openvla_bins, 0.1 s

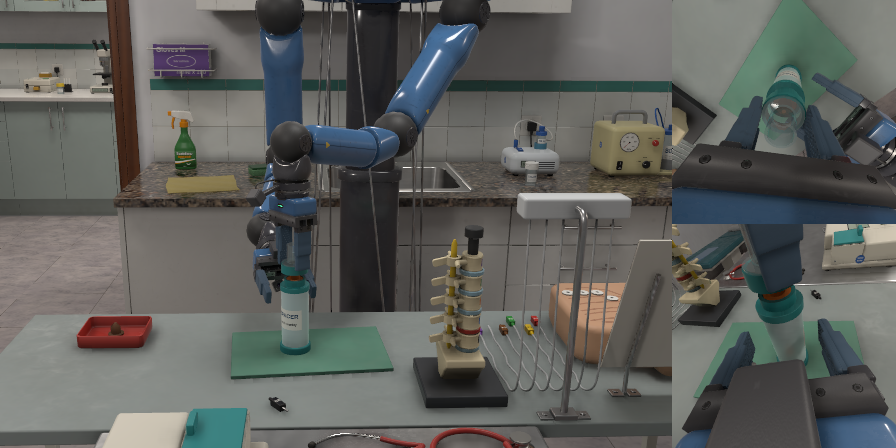R -90 133 1423, 31 53 -79, -94 8 -32, 80. L -80 69 1368, 1 98 20, -58 -16 80, 51. Base. Camera 634, 1 -96 -28

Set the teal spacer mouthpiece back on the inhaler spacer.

131 133 121 130 127 127 205 128 131 128 128 128 128 111 128 128 128
